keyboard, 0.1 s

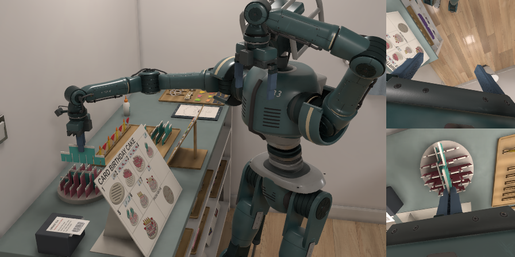R -420 824 1630, 1 100 0, 20 0 98, 2. L 162 461 1260, 0 100 0, 62 0 -79, 110. Base. Camera 1001, 0 42 91, 100 1 0

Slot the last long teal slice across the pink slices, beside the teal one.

R> f6 w1 x2
